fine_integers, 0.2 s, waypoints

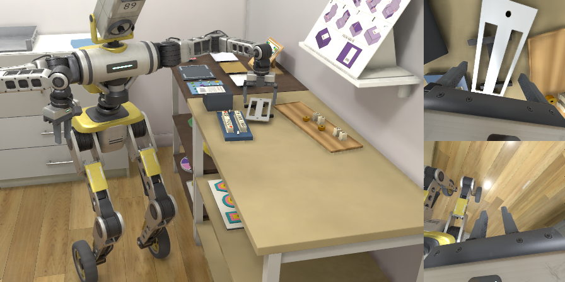R 270 -282 103, -12 -6 -99, 47 -88 0, 30. L 233 542 52, 0 0 -100, 65 76 0, 108. Base. Camera 1723 -636 792, -76 48 -44, 53 85 1
27009,-28236,10280,30118,7589,-2005,2987,23288,54184,5174,-10961,-29396,6,10810,0,0,0

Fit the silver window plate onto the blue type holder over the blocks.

27016,-28240,10284,30116,7589,-2001,2986,23175,54192,4965,-10949,-29394,-12,10810,-4,-3,-2
